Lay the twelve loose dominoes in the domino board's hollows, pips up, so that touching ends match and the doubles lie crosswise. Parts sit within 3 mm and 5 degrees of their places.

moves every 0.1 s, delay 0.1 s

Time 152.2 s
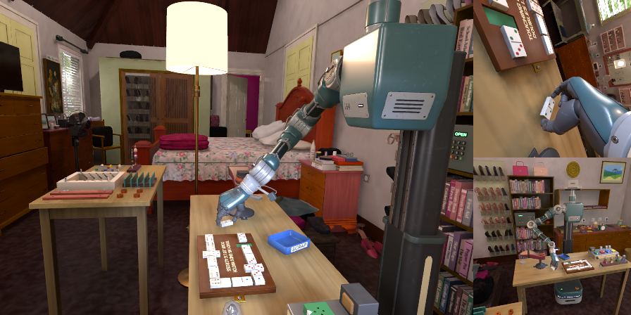C510 R500599487477592532418499443035t515513624i515581625m507544574r490541566l479539559e575511541

hold
Rt500504500i500495500
Rt500500501i500499500
Rt500504500i500495500m500500498r500500498l501501499
Rm500500497r500500497l501501498
Rt500506499i500494499m500500497l501501497
Rt501507499i501494499m500500497r500500497
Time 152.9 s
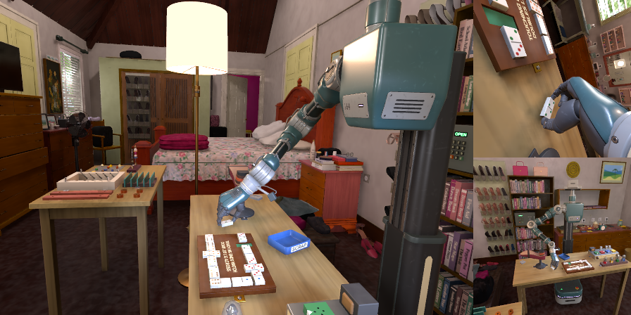C510 R500599487477592532418499443029t515516625i515576626m506544572r490541564l479540558e575511541

R501496499i501494499m500500497r500500497l500500498
R501491499t500506499m500500497l500500498
R501486498r500501498
R502484495501501501500
R505483486501504500500
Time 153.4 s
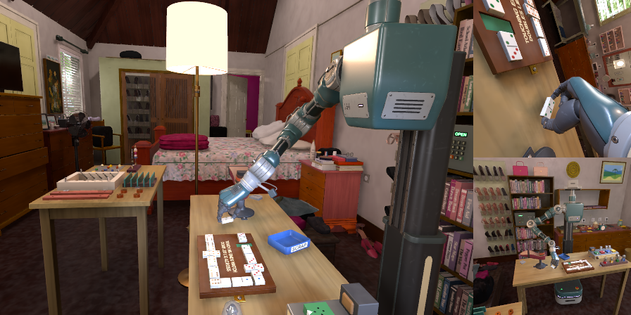C510 R500595486477592532418499443028t515516624i515575625m506544568r490541561l479540555e575510542

R508483475500507500500e495506495
R511483464500509500500
R514484457500511500500
R515488453501513500500
R515493452501513500500
